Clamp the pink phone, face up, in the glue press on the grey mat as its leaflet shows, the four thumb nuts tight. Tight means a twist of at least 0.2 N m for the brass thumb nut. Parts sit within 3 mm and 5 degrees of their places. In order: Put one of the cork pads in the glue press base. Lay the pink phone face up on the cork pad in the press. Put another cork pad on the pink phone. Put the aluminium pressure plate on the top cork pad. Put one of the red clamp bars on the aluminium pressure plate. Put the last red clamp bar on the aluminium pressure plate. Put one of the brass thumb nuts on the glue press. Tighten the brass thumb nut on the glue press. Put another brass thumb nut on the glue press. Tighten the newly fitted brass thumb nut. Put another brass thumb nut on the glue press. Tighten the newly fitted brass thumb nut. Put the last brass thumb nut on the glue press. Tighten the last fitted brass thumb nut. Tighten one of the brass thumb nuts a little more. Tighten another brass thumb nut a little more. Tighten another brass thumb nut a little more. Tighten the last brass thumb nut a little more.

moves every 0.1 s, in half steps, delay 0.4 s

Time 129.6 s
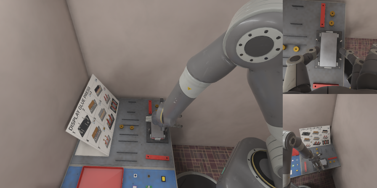C544 R534676374502587549600499497062t500456676i530625657m500542678r470625656e556523314

Rt500486497
Rt500491497
Rt500495498
R500500503t500501499m500496500
R498500516498500499500t500511500m500488500
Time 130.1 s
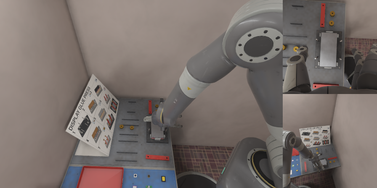C544 R534676374502587549600499497152t500412678i530625657m500588679r470625656e555523314

R495500529496500499500
R493500538494500501500t500510499m500490499
R493498542493500500500t500508499m500490499
R489496550492500501500t500507499m500489500
R488498561489500501500t500506499m500488500
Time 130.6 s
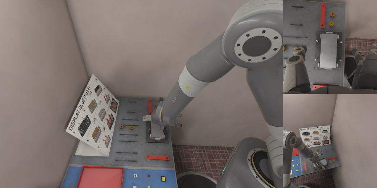C544 R534676376503587549600499497144t500415677i530625657m500582679r470625656e555523315

R487500569489500501500t500507499m500488500
R487498569489500501500t500507500m500488500
R487498566489498501500t500508500m500488500
R487498569489498501500t500508500m500488500
R489504567489500501500t500509500m500488497
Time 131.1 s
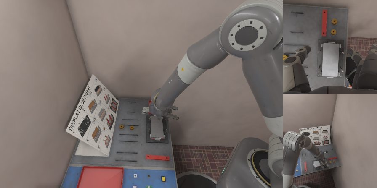C544 R531676390503591541600499496116t500426676i530625657m500565678r470625656e560525327

R488510564490500503500t500510500m500488492
R488518559490500503500t500510500m500487486
R490524553492500501500t500510500m500488485
R492532539t500510500m500489490
R496536525499498502500t500510496m500490495
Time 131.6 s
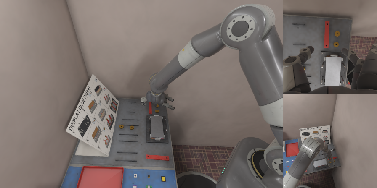C544 R528676408502595532600499497087t500437676i530625657m500547676r470625656e572531348

R497538510499498502500t500512490
R499538504t500512485
R500534503t500512485
R499526502t500510490
R500520500t500508495
